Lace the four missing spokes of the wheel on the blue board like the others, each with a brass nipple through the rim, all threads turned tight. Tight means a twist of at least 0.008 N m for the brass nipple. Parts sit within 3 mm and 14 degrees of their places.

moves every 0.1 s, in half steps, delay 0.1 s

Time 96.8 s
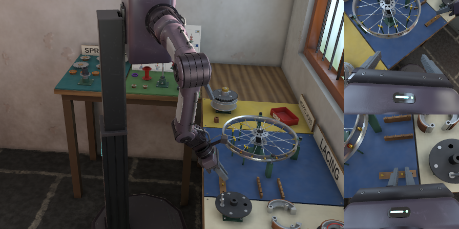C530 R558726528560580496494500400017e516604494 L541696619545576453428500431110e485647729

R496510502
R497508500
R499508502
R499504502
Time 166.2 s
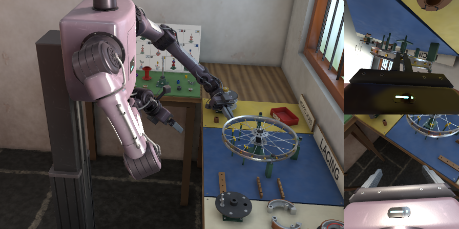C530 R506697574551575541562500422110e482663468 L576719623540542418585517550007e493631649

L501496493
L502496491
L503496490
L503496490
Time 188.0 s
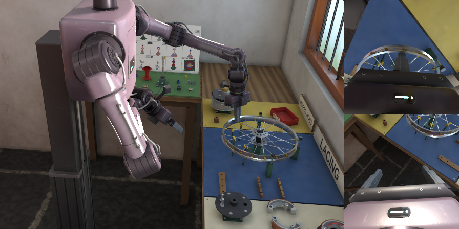C530 R506697574551575541562500422110e482662468 L581715615509598485584500554000e506625642

L502508501
L491506495500496500500
L485502491500488500500
L480502487500486500500
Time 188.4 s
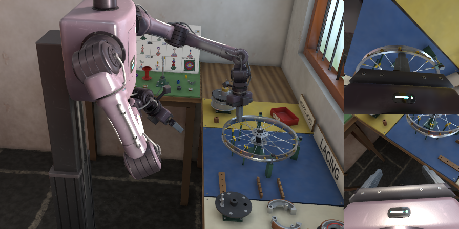C530 R506697574551575541562500422110e482662468 L582715615509598485585500553000e506626642

L481502488500488500500
L488498493
L496492499500500500500
L508492506500510500500
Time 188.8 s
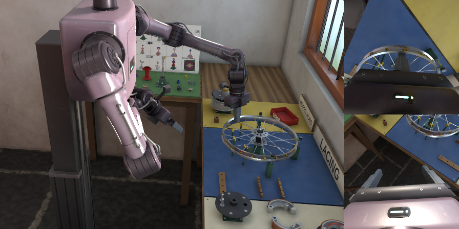C530 R506697574551575541562500422110e482662468 L579715614510598486582500558000e504626644

L517494511500518500500
L511502506500514500500
L502508501500504500500
L492506494500494500500
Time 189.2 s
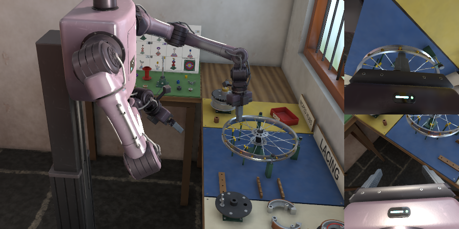C530 R506697574551576541562500422110e482662468 L582715616509598485586500550000e507625641

L485502491500488500500
L481502488500486500500
L483502487500486500500
L483496487500486500500
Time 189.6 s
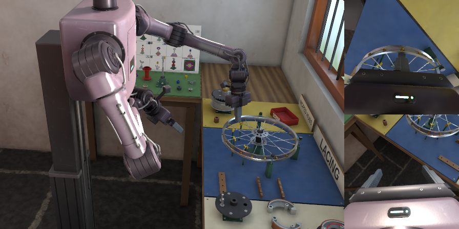C530 R505697575551575541562500422110e482662468 L580715615510598485582500557000e504626643

L483490487500486500500
L487490490
L492494497
hold
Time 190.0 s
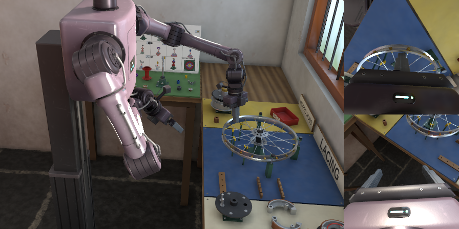C530 R505697574551575541562500422110e482662468 L578714613511598486578500563000e502626645

hold
L515498509500516500500
L530500520500532500500
L522506514500524500500
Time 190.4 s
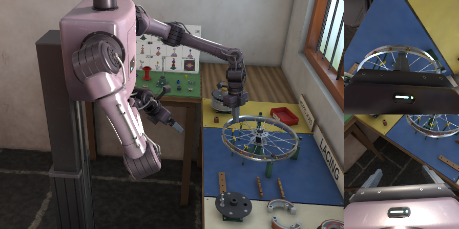C530 R505697574551575541562500422110e482662468 L580714614510598485582500557000e506625642

L506510502
L491506495500494500500
L483502489500488500500
L480504487502486501500
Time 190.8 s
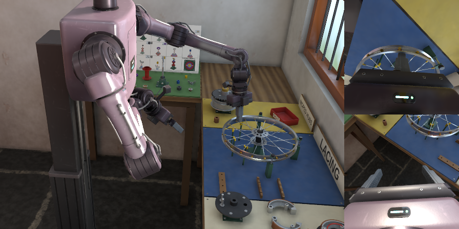C530 R505697574551575541562500422110e482662468 L582715615510598484585500553000e506626642

L483502489502488501500
L489496494
L496492499500500500500
L509492505500510500500
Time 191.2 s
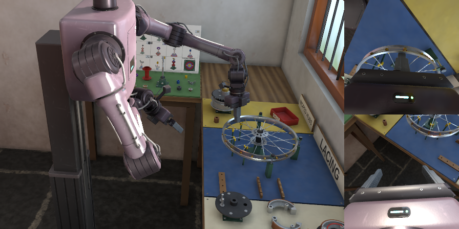C530 R506697574551575541562500422110e482662468 L579715614510599486581500558000e504626643

L515494509500518500500
L511502506500514500500
L502508501
L492506494500494500500
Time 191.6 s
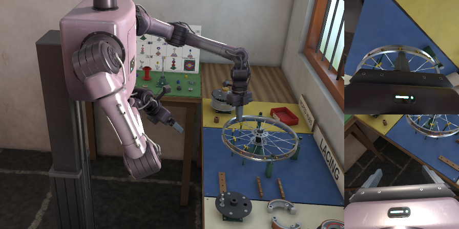C530 R506697574551575541562500422110e482662468 L582715616508598485586500550000e507625641

L483502489500486500500
L481502488500486500500
L483502489500488500500
L488498493
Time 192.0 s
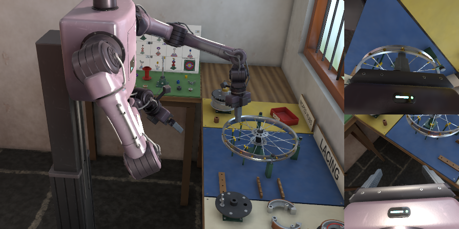C530 R505697575551575541562500422110e482662468 L580715615510598486582500557000e505626643

L494492498500502500500
L508490503500512500500
R497498498 L515494509500518500500
L512504507500512500500
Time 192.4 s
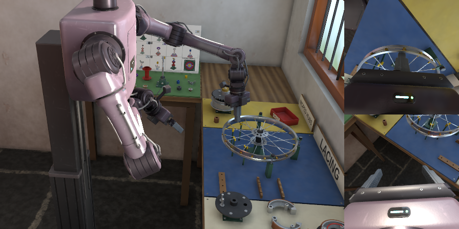C530 R505697574551575541562500422110e482662468 L581714615509598485584500554000e506625642

L502510501
L491506493500494500500
L483502489500488500500
L480504487500486500500
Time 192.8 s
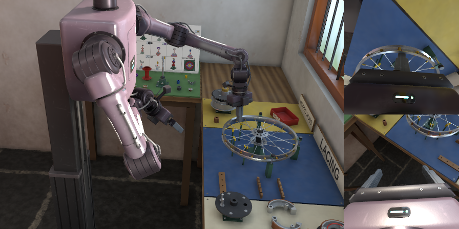C530 R506697574551575541562500422110e482662468 L582715615510598485585500553000e506626642

L480502487499486502500
L480496487499486502500
L481490485500488500500
L489490491500492500500
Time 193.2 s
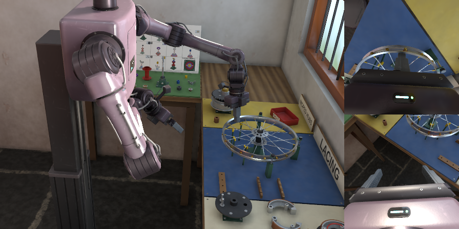C530 R506697574551575541562500422110e482662468 L579715613511598486579500562000e503626645

L494494498
hold
hold
L515500509500518500500
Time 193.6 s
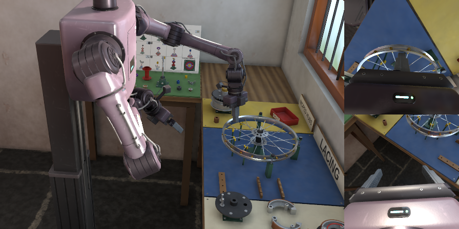C530 R506697574551575541562500422110e482662468 L578714613511598486577500563000e502626645

L528500519500532500500
L522504514500524500500
L505510504
L491506495501494498500
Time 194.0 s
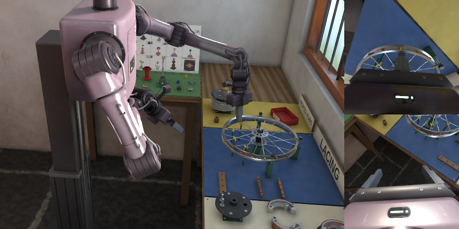C530 R506697574551575541562500422110e482662468 L582715616508598484586501550000e507625641

L483502489501486498500
L480504487500486500500
L481502488499488502500
L486496492
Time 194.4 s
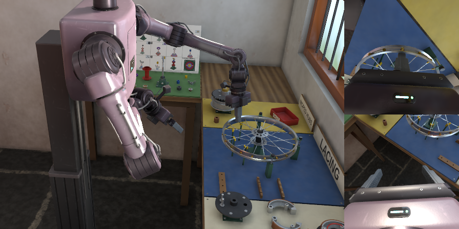C530 R506697575551575541562500422110e482662468 L580715615511598485582500557000e504626643

L495492496502502501500
L509490505500512500500
L517494511500518500500
L511504509500512500500
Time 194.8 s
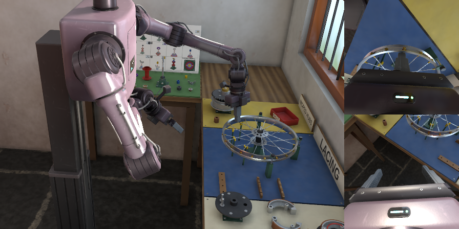C530 R506697574551575541562500422110e482662468 L581714615509598485584501554000e506625642

L502510501
L491506493500494500500
L483502489501488498500
L480502487500486500500
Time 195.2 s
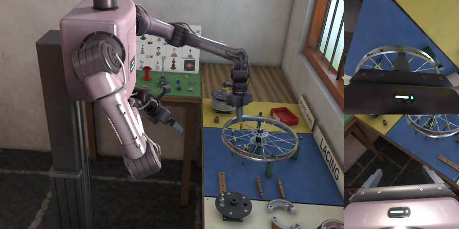C530 R506697574551575541562500422110e482662468 L582715616509598485585500553000e506626642

L480502487499486502500
L481496485500486500500
L481490485500488500500
L489488491500492500500
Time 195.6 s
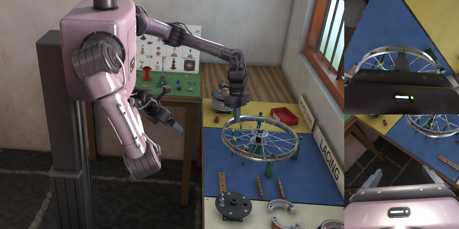C530 R506697574551575541562500422110e482662468 L578715613511598486579500561000e503626645

hold
hold
hold
L497498498500500500513
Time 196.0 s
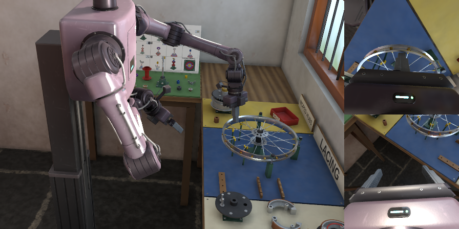C530 R506697574551575541562500422110e482662468 L578714613511598486577500563000e502626645

L497498498
hold
hold
hold
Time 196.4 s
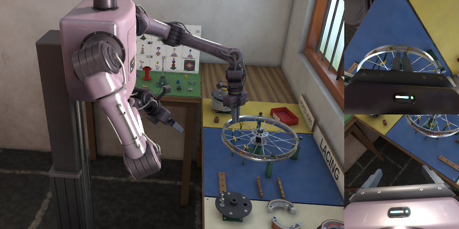C530 R506697574551575541562500422110e482662468 L578714613511598486577500563013e502626645

hold
L498498499500502500500
L506498505498510506500
L513498510497518513500
L517500508498518516500
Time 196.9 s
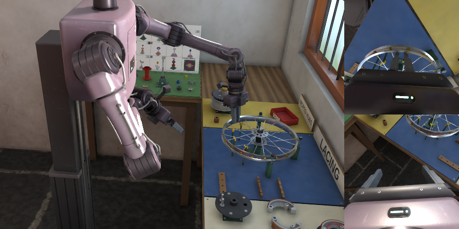C530 R505697574551575541562500422110e482662468 L579714614507599485580503559013e507625641

L514502505498516516500
L504504501497510513500
L496504499498504506500
L493506499
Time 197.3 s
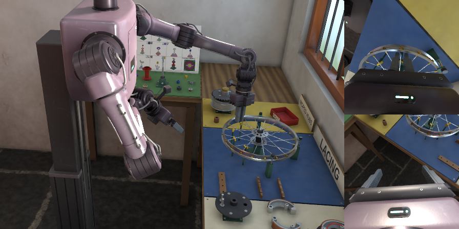C530 R506697574551576541562500422110e482662468 L582715615495598482585514551013e515624632

L493506499500500500500
hold
L498500496
hold
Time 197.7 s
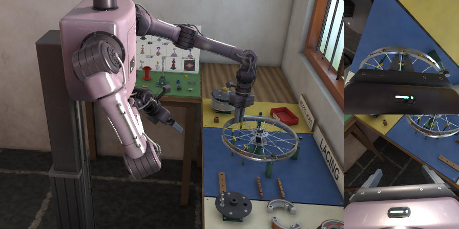C530 R505697575551575541562500422110e482662468 L581717615495598482585514551013e516624631

hold
hold
hold
hold
L494496498
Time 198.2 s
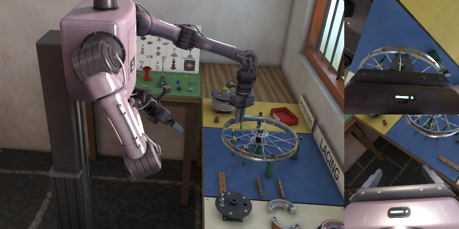C530 R506697574551575541562500422110e482662468 L581717615495598482585514551013e516624631

hold
hold
hold
L497498498500500500495
hold
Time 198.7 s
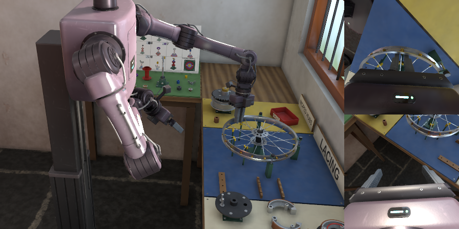C530 R506697574551575541562500422110e482662468 L581717615495598482585514551013e515624632

hold
hold
L497496498500500500497
hold
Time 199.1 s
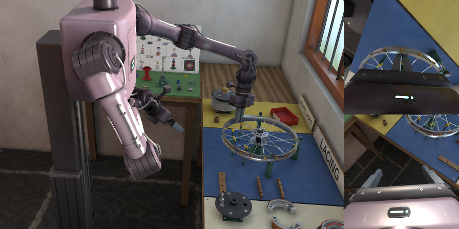C530 R506697574551575541562500422110e482662468 L581717615494598482585514551004e515624632

hold
hold
L497498498505498494500
L498498499513496480504
L497498500518494471500e442518556
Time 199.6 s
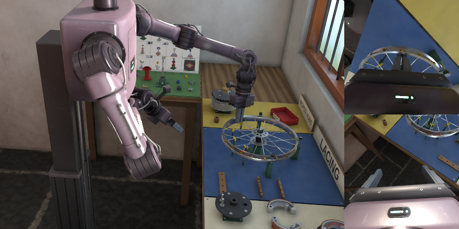C530 R506697574551575541562500422110e482662468 L581717615498599485585509552004e511625637

L497498500519492469500
L497498500520492470500
L498498499522492469500
L498498499522492469500
